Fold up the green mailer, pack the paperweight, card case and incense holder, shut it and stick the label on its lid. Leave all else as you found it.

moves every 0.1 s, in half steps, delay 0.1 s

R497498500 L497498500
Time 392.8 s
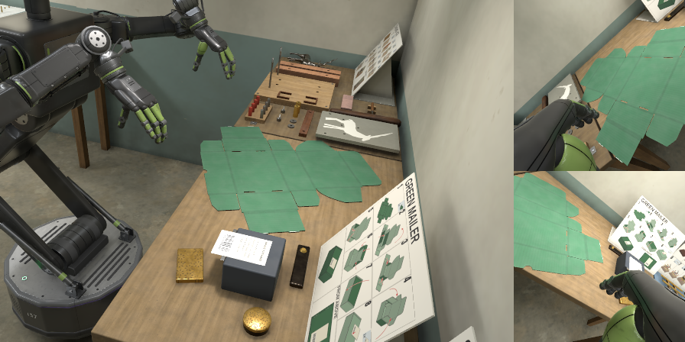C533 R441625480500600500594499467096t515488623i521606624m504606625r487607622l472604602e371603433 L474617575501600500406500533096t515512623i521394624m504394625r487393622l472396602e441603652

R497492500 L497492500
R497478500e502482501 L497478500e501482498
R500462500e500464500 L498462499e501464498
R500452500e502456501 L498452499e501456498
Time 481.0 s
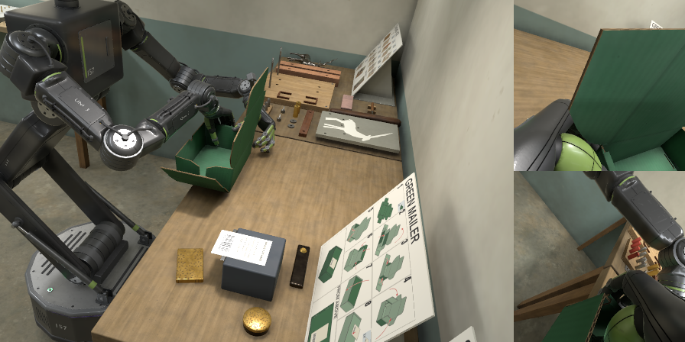C533 R485666552526597496517500599037t516520624i521572625m504572625r488572621l472593608e431632468 L512657538464547420407491536058t541520618i521446626m505449627r488424622l473411609e445648627

R497494498l500491501
R493468492502502504500l500491500
R488438489501502508500l500494500
R488426486501502508500l500493500
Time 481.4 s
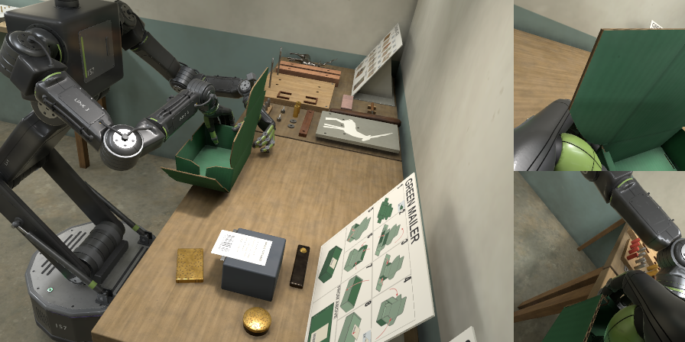C533 R484663552524597496518499598037t515521624i521572625m504572625r488573621l472581609e431631468 L512657538464547420407491536058t541520618i521446626m505449627r488424622l473411609e445648627

R488428486502504511500
R490438480501504516500
R495452474503502520500
R498476469505500526500
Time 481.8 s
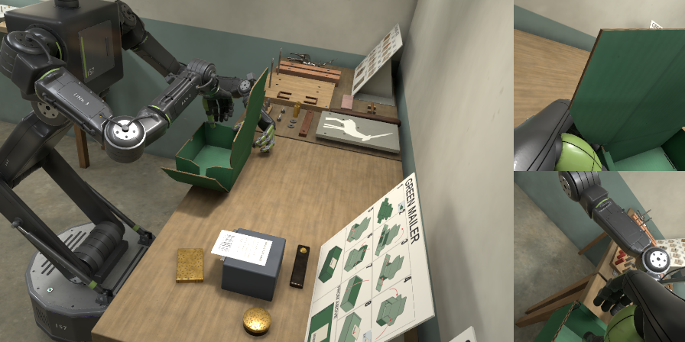C533 R481648549516599497520500598037t515521624i521572625m504572625r488573621l472575609e434624466 L512657538464547420407491536058t541520618i521446626m505449627r488424622l473411609e445648627

R498496469505500526500
R500508480504500518500
R499516492
R498520499
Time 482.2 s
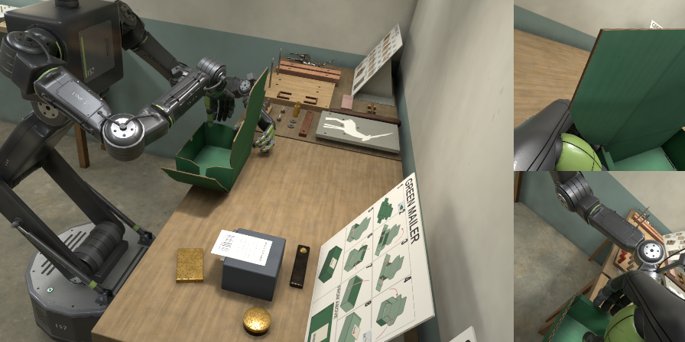C533 R480646543498600501521500598037t515521624i521572625m504572625r488573621l472575609e434623464 L512657538464547420407491536058t541521618i521446626m505449627r488424622l473411609e445648627

R498520499
R500520497
R500526497i500501501
R501528496
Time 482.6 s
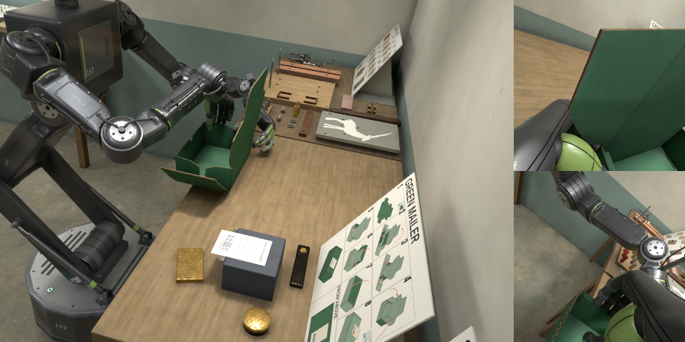C533 R480649543499600502520498598035t515521624i521571624m504571625r488573621l472575609e433625464 L512657538464547420407491536058t541520618i521446626m505449627r488424622l473411609e444648627

Rm500503501
Ri500503502
Rm500504501
R499522494t500495500i500509502m500510501r500505500l501505500 L492528494499500494500t474488506i500489500m500487500r500503500l500504500
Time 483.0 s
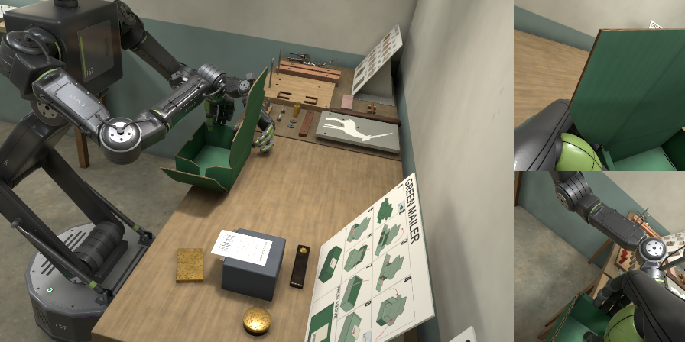C533 R480649543499600504520497598034t515521624i521570625m504571624r488573621l472575609e433625464 L512657538464547420407492536057t541519618i521446626m505449627r488424622l473411609e444648627

R498498496i500511502m500511502 L492512494492500504500t474481506i500482500m499479499l500510500
R495470494i500511501m500511501l500504500 L492492494485498514500t475480506l500510500
R494450478498506499500i500508500 L496478495480494517500t479480504l500509499
R497446453501512496500i500499499m500498499 L500468503480494517500t485482502l500503500
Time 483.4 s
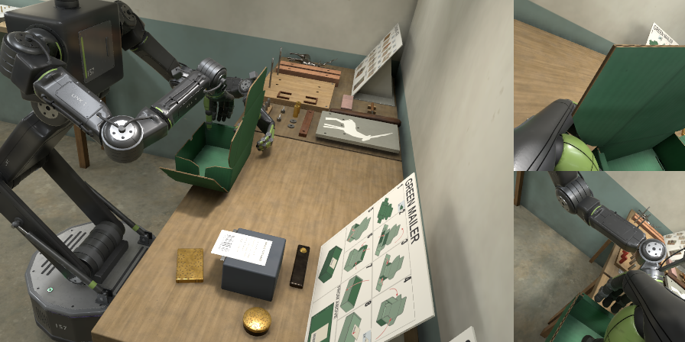C533 R480643541499600502522499597051t515516624i521582626m504582626r488578621l472580609e433622462 L511653538460536416408483536061t523504624i521428626m504429626r488427622l473423609e444648627

R496456435502516497500i500496500m500495500 L504472525487496511500t492485501l500503500
R496460425505518496500i500496500 L507480552t498488500l500501500
R497462423507520498500m500498500 L506486574502498497500t500488500
R497462423507520498500 L505488585506498495500t500497500i500501500
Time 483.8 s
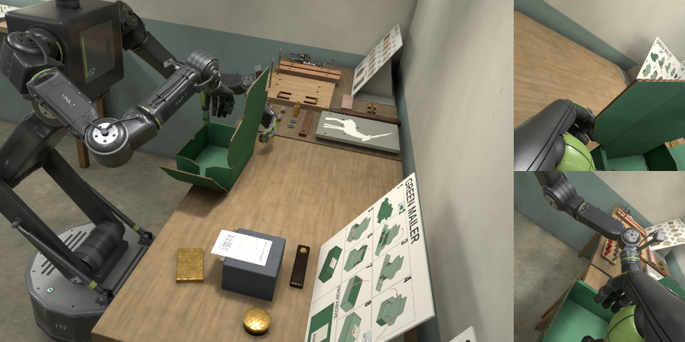C533 R480634525502600505535494593047t515516624i521578626m504578626r488578621l472580609e427620450 L513649548461531413408480535043t515486625i521428626m504428626r488427622l473426609e443647632

R497464423505518496500 L505488588508496496500t500492499i500505499m500502499
R498466422504518498500 L505488588510496497500t500494500i500500499m500500499
R498470422509522502500e455488452 L506488586511498495500t500492499i500502499m500501499
R494476421513524502500e445492450 L500486582511498495500t500498500i500498500m500499500
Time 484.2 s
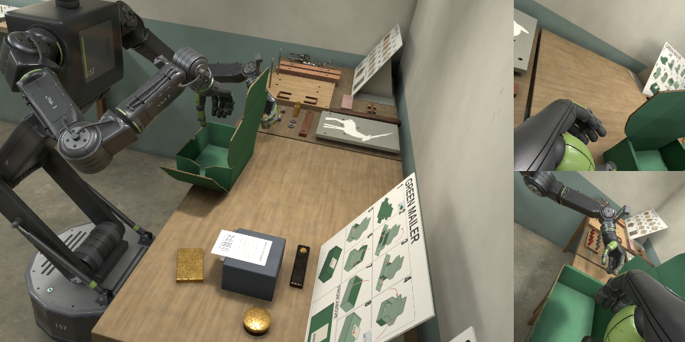C533 R479627509504599510549489586047t515516624i521578626m504577625r488578621l472580609e417618440 L515647567464538415407481531034t515478624i521430625m504429625r488427622l473426609e440643643

R490484419518526503500 L467472558519502491500
R490490419522526507500 L432456532525508486500i500498501
R488492419524526508500 L415448522529510484500
R488492419522528507500 L415448522529510484500e468444568
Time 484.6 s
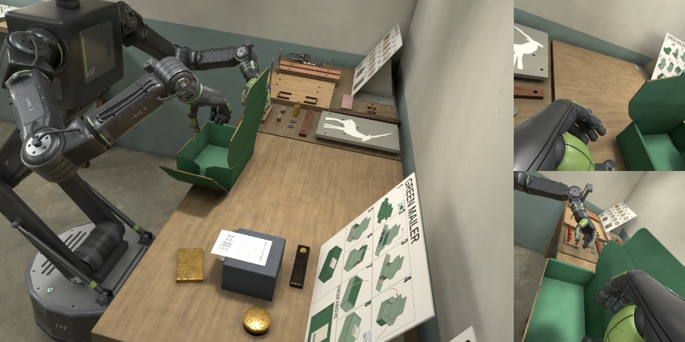C533 R478624494504597523564480574047t515516624i521578626m504577625r488578621l472580609e406618432 L505641577465553422406484531035t515478624i521428625m504429625r488427622l473426609e435638653

R488492419522528507500 L416450520529510484500
R489494420522528507500 L421454514529510484500
R489494420522526507500 L443470486533514482500
R488496419521526508500 L469488458539516481500
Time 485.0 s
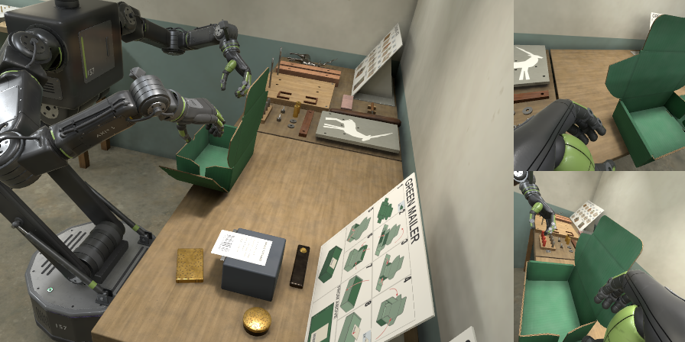C533 R475622474507591541580471552047t515516624i521578626m504577625r488578621l472580609e388618424 L487633580469576443407489535035t515478624i521428626m504429625r488427622l473426609e429623667

R488514422521524508500 L481494441539518481500
R486532425521520508500 L485496437539518481500
R483542428521516508500 L488500419534516480500
R483542435518516506500 L491504401530516482500
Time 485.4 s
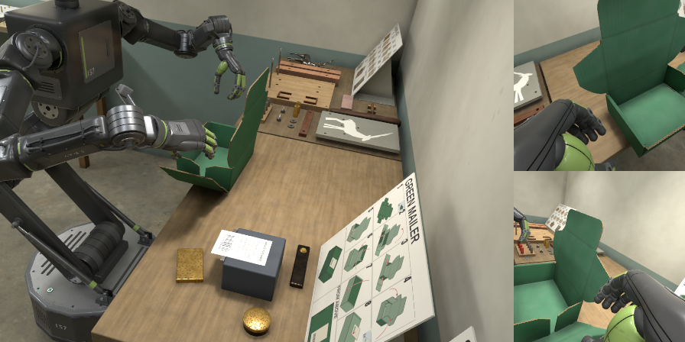C533 R472628458509584554589469533047t515516624i521578626m504577625r488578621l472580609e376618422 L484633566477593471410491544035t515478624i521428626m504429625r488427622l473426609e446624653

R488526462510510503500e472496497 L491508394529516484500
R495506486 L492510392528516486500
R499498502500500500500 L492512395526516485500
L493518401526514485500
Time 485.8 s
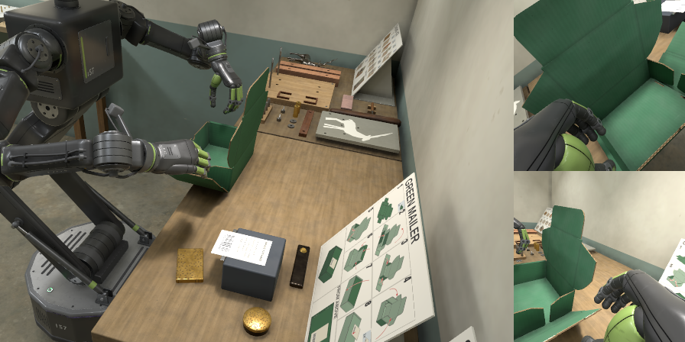C533 R471631452510581558591469528047t515516624i521578626m504577625r488578621l472580609e372617421 L483635546484598491415491551035t515478624i521428626m504429625r488427622l473426609e459624633

L493540418519514487500
L495566439512512491500
L497586470505506496500
L499592494501502498500
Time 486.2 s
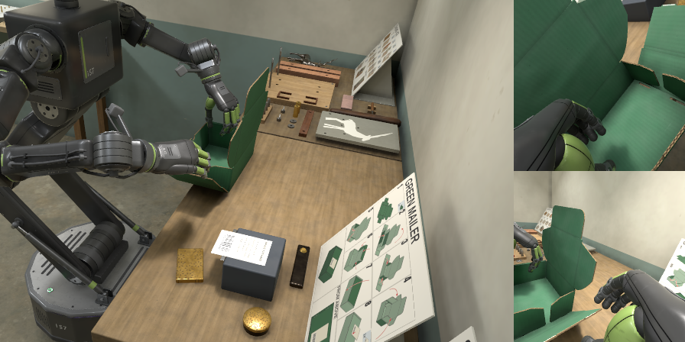C533 R471632453510581558591469528047t515516624i521578626m504577625r488578621l472580609e372617421 L483649530492599507419490558035t515478624i521428626m504429625r488427622l473426609e464627613

L498592506
L498582506
L498560503
L499538502
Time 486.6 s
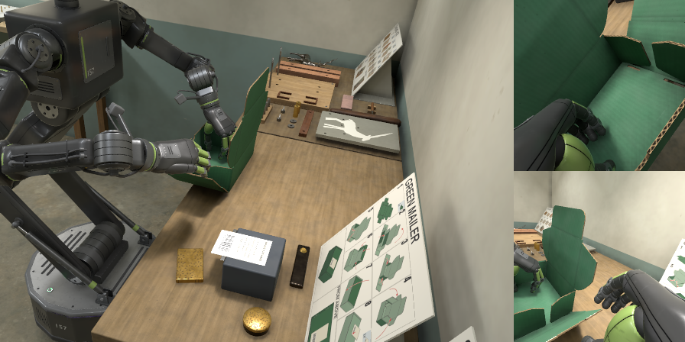C533 R471631453510581558591469528047t515516624i521578626m504577625r488578621l472580609e372617421 L483666530493600506419490558034t515478624i521429626m504429625r488427622l473426609e459635616

L498518503
hold
Li500496501m500499501
hold
L494516505i500495501
